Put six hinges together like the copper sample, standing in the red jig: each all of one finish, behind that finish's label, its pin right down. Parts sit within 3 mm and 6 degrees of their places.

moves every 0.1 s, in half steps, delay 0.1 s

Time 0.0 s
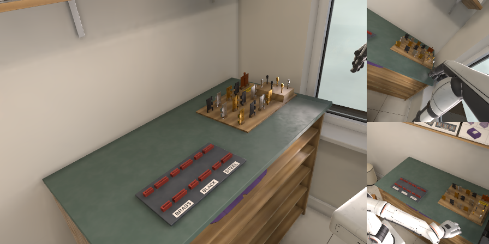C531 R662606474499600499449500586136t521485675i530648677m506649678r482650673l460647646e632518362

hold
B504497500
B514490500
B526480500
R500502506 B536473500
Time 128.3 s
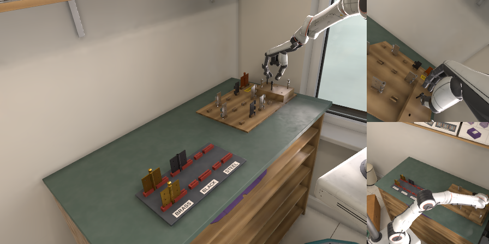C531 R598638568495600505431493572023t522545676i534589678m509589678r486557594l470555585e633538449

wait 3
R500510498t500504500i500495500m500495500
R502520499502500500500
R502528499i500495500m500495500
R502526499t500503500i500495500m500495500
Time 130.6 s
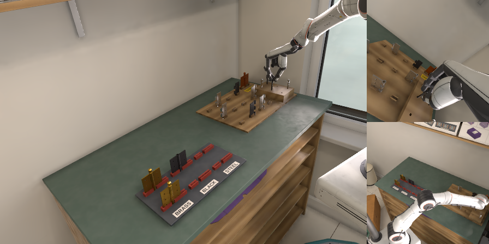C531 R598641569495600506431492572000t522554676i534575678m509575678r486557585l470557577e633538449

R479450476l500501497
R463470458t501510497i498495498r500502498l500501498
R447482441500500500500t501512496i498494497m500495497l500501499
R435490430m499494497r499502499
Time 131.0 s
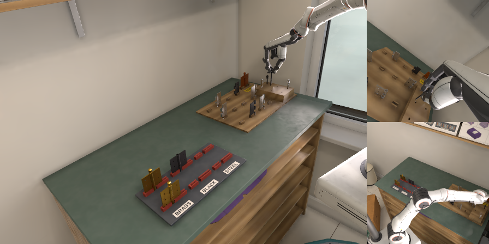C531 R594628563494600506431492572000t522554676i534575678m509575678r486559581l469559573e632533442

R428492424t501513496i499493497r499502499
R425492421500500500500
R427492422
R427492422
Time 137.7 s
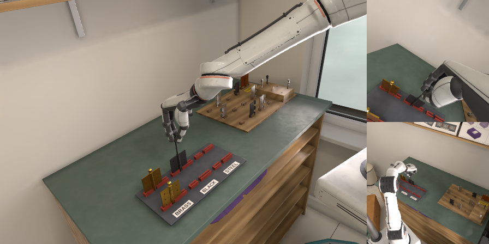C531 R476630436488599502432491573000t522556676i535575679m508570677r486561579l469559572e602525399

R504538501502500500500
R504540501
R502536499
R502530499
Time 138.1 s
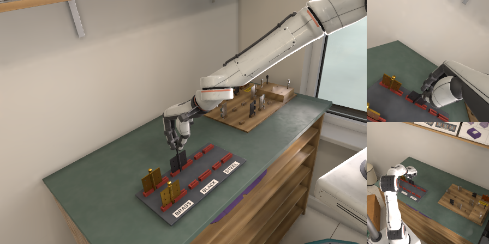C531 R476639436489599503432490573000t522556676i535575679m508570677r486561579l469559572e599527399

R504522499
R504514501
R502506500
R502502500
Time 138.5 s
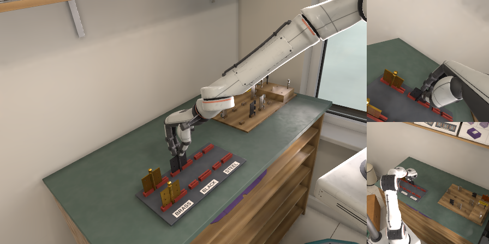C531 R477644436489599503432490572000t522556676i535575679m508570677r486561579l469559572e596528400

Rt501510496i497492497
Rt501512496i497491497m500496498
Rt501513496
Rt501512496i497492497m500497498r500500501
Rt500504498i499500499m500504500r500499502l501499502
R502500499t500493500i499508499m501514501r500497509l501497508
Rt500487501i500513501m500515501
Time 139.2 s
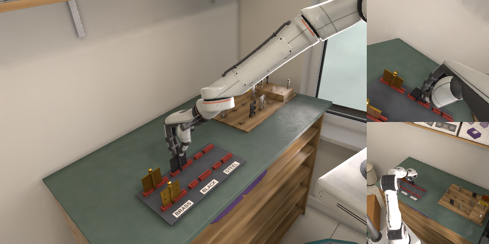C531 R476645436488599503432490573000t522557676i535576679m508571676r486561580l469559573e596528400

Rt499486502i500513500m501518502
Rt500492501i499508499m500515502r500500503l500500502
R504492501t500498500i499503498m500506501r500500503l500500502
R504478501i499499499m500499500r500500503l500500502
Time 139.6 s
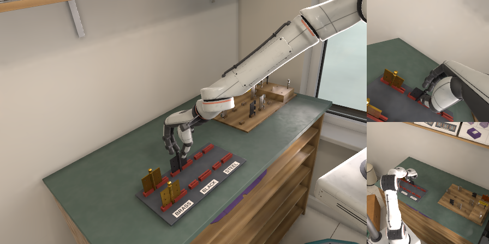C531 R476645436488599503432490573022t521545677i535589679m509588678r486558588l469556580e596528400

R505468503i500498500r500500503l501500502
R510466509r500499502l501500502
R522472520r500499502
R540484537500500498500l501499502
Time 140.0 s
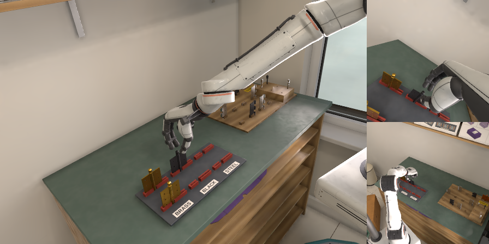C531 R477640437488599503432490572024t522544676i534589678m509589678r486558592l470556583e599526399

R557494554
R568498567500500498500
R576498573
R578498573500500498500
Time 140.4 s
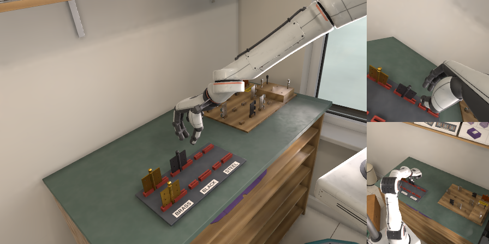C531 R488638448489599503432490572024t522544676i534589678m509589678r486557594l470555585e607524401

R578498575501500496500
R578498575
R578498575501502496500
R578498575
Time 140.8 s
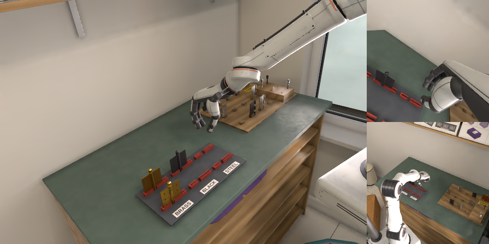C531 R505638465491600503431491572024t522544676i534589678m509589678r486557594l470555585e616521403

R576498573503500497500
R575498571503500497500
R571496570
R570496567501500496500
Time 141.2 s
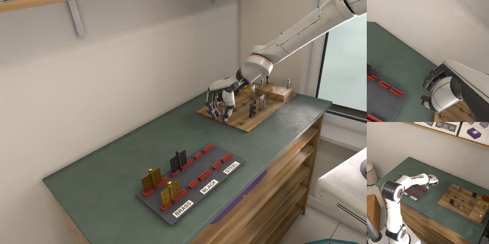C531 R521638481492600504431492572024t522544676i534589678m509589678r486557594l470555585e621520405

R568496565
R568498565503500497500
R572498568
R575500571501500496500
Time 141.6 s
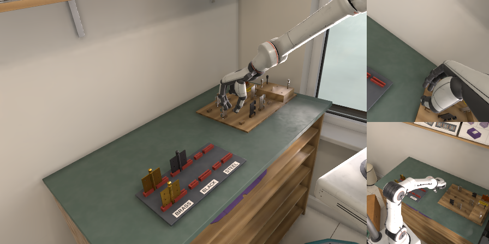C531 R535637495494600504431493572024t522544676i534589678m509589678r486557594l470555585e623520407

R576500573
R575500571503500497500
R570498565
R559502552
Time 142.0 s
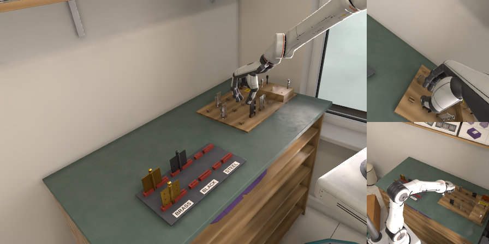C531 R551637512495600504431493572024t522544676i534589678m509589678r486557594l470555585e625521412

R544506540
R530514526
R517522513
R507522504
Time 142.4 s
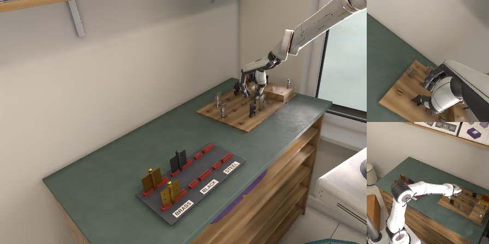C531 R561639521495600505431493572024t522544676i534589678m509589678r486557594l470555585e625522417

R502516500
R502508499
R502500499
hold
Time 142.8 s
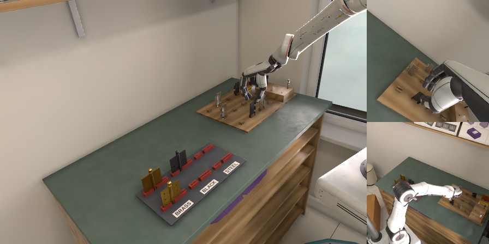C531 R561643522496600505431493572024t522544676i534589678m509589678r486557594l470555585e624523420

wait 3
R500498498
R499498498
hold
hold
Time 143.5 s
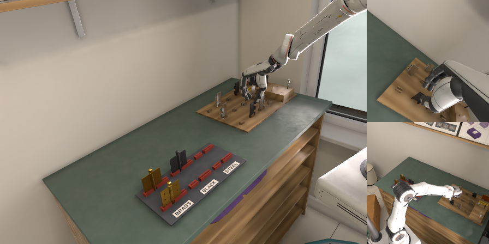C531 R561643522496600505431493572024t522544676i534589678m509589678r486557594l470555585e624523420

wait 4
R503510497t500504500i500496500m500495500
R503522497
R502528499t500504500i500495500m500495500
R500528498t500504500i500495500m500495500
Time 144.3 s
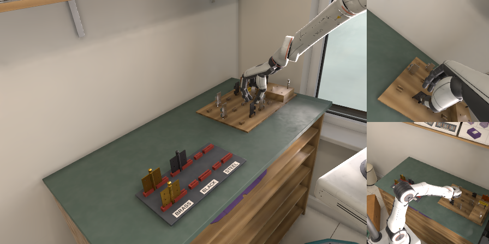C531 R561645522496600505431493572018t522547676i534586678m509585678r486557594l470555585e624524421

R500520498t500504500i500495500m500495500
R500510498t500504500i500495500m500495500
Rt499504500i500495500m500495500
R502500499t499504500i500495500m500495500
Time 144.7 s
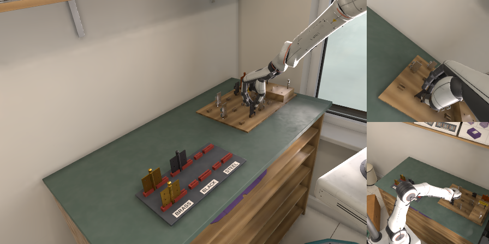C531 R561650522496600505431493572007t522551676i534580678m509580678r486557594l470555585e623525423

Rt500504500i500495500m500495500
Rt500502500i500496500
Rt501507497i499497498m500497498r500500499l500501499
Rt501514495i498495497m499495496r500500496l500500496
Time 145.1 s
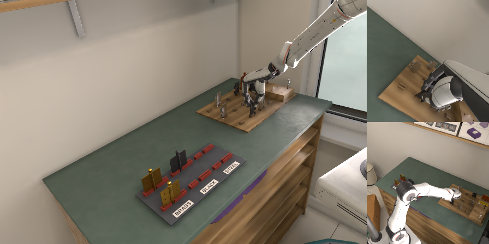C531 R561650522496600505431493572000t521554677i534575679m509575678r486557594l470555585e623525423

Rt502521492i497492496m499492495l501500496
Rt502519494r500500496l501501496
R500494498r500500496l501501496
R500482498t502517494r500500496
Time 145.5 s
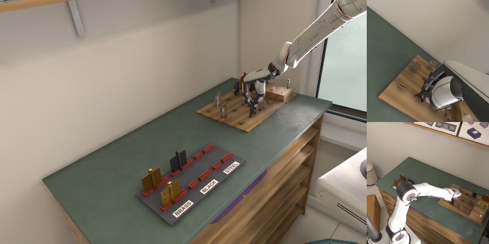C531 R561650522496600505431493572000t521556676i533575678m509575677r486557590l470556581e623525423

R500468498r500501496l500501497
R498448491r500501496l500501497
R492438483
R479446468502500499500r500501496l500501497
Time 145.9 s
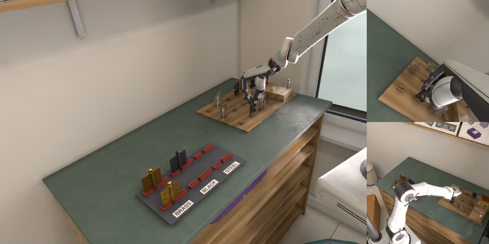C531 R561644521496600505431493572000t521556676i533576678m509575677r486558585l470557576e624523419

R467464450
R453484432
R445496422500500498500r499502498l500501498
R447500425
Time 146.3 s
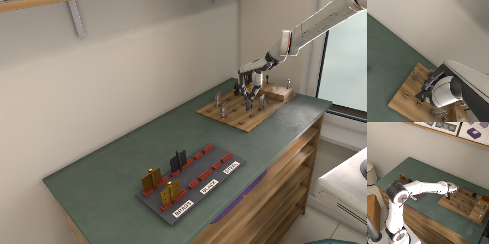C531 R554636511496600507431492572000t521556676i533576678m509575677r486559581l469558573e626520409

R452498430500500500500
R456500437500500500500
R457500440
R457500440500500498500
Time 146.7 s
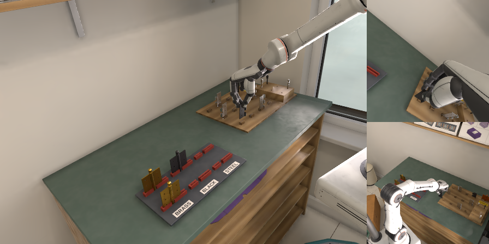C531 R543636496498600508431492572000t521556676i533576678m509575677r486560580l469559572e627519403

R458500438
R455500433
R453500432500498500500
R449502425
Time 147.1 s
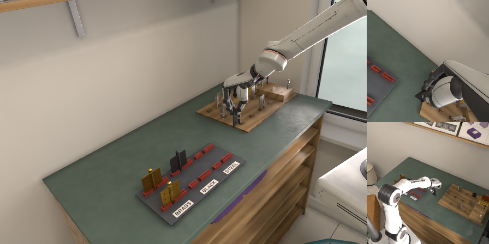C531 R534637482499600509431493572000t521556676i533576678m509575677r486560580l469559572e628519400

R443504417500500498500
R438504412
R438502412500500498500
R440502413
